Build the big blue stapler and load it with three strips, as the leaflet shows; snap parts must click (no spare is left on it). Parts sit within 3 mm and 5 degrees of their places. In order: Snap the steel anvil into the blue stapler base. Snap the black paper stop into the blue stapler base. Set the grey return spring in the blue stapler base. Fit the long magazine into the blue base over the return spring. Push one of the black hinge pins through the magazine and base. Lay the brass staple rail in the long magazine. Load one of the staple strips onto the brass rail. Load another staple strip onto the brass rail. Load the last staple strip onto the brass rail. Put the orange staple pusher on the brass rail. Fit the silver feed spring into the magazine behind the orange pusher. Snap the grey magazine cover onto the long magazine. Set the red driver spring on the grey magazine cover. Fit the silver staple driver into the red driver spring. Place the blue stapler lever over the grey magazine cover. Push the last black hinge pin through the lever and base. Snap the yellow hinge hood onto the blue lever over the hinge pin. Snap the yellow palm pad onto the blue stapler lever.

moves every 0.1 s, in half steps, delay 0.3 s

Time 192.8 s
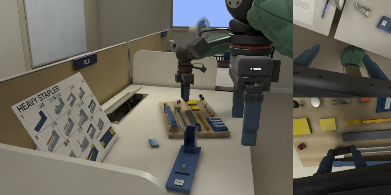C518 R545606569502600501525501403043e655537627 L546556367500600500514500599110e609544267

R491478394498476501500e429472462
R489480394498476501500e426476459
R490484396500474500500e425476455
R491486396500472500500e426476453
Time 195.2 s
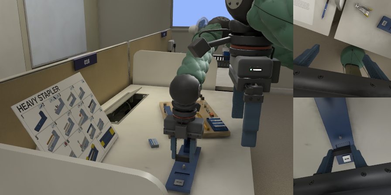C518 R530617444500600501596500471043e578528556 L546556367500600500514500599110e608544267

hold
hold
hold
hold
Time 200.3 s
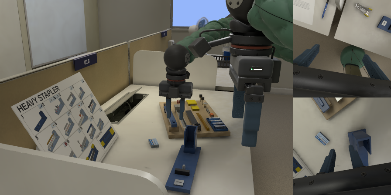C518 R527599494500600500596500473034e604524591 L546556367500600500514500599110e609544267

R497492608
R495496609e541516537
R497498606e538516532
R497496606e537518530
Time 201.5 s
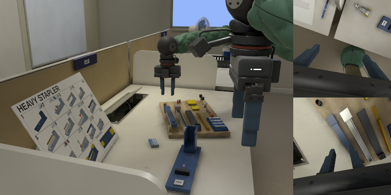C518 R524599564502600500596498473034e636535618 L546556367500600500514500599110e609544267

R498532591e507522508
R497536577e501516504
R498536551
R500534525
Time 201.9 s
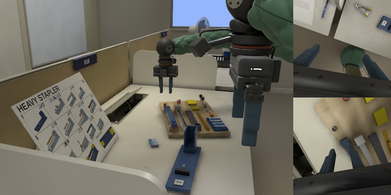C518 R523604586502600500596498473034e643539623 L546556367500600500514500599110e609544267

R501520508
hold
hold
hold
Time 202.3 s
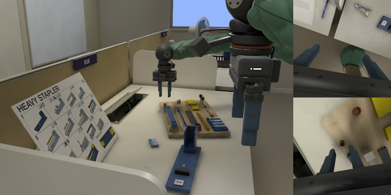C518 R523612596502600500596498473034e644543624 L546556367500600500514500599110e609544267

hold
hold
R501498497
R501496496
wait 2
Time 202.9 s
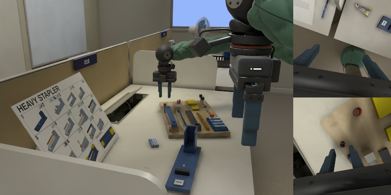C518 R522612596502600500596498473034e644543624 L546556367500600500514500599110e609544267

hold
R504516499
R506534498497500499500
R504540499
R502532499
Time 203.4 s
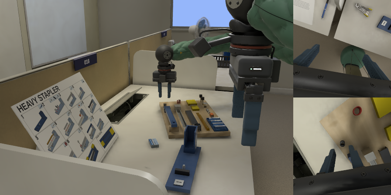C518 R522612595502600500596498473034e644543624 L546556367500600500514500599110e609544267

R502524499
R504518499
R501512497
R501506497
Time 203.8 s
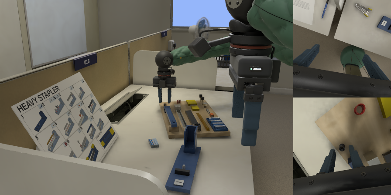C518 R523620595503600499596497473034e644546624 L546556367500600500514500599110e609544267

hold
hold
R502496499501500502474
hold
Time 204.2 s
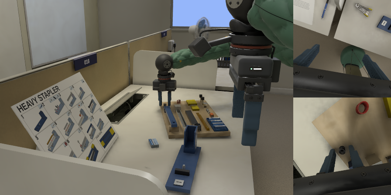C518 R523623595503600499596497473034e643547624 L546556367500600500514500599110e609544267

hold
hold
hold
hold
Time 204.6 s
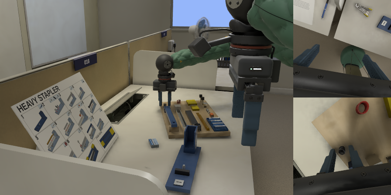C518 R523623595502600500596498473023e644547624 L546556367500600500514500599110e609544267

R502496499
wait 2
R503478495e485490492
R502456487e487482492
R503442463e486476490
R505442437
R507446418
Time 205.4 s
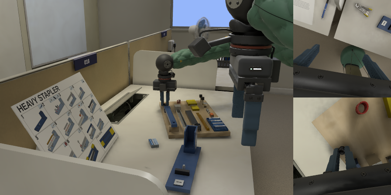C518 R523621594502600499596498473015e644545624 L546556367500600500514500599110e609544267

R508454407
R510460402
R510466402e463476476
R510472400e458476474
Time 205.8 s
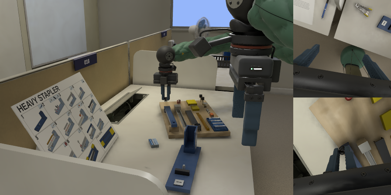C518 R524610580502600500596498473015e641540622 L546556367500600500514500599110e609544267

R508474401e455480472
R509476398e452482469
R509478398e452482467
R509480398499500503500e451482465
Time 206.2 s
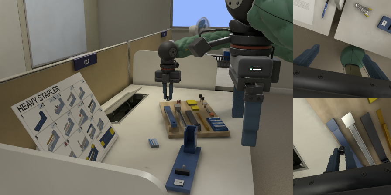C518 R525603559502600500596498473015e635535618 L546556367500600500514500599110e609544267

R509484398e448482462
R509486398e445484459
R509488398e441486454
R509490398e443486453
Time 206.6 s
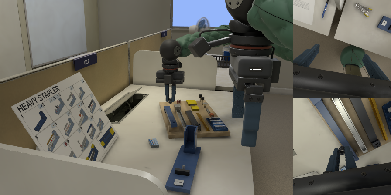C518 R526599537501600500596499473015e626530612 L546556367500600500514500599110e609544267

R509492398e442486450
R509492398e440486446
R510496400e440490444
R510500400e441492441
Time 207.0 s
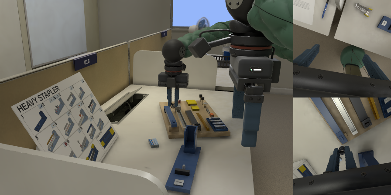C518 R528598515501600500596499473015e615526602 L546556367500600500514500599110e609544267

R510502400e440494437
R510506400e441496435
R510508400499500503500e441500433
R510514400e441502429
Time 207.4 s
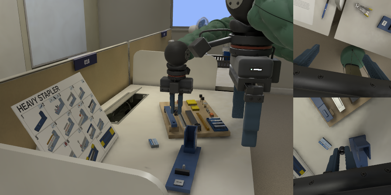C518 R529597493501600500596499473015e604522590 L546556367500600500514500599110e609544267

R509520405e442504426
R510530406
R510538413
R510550425
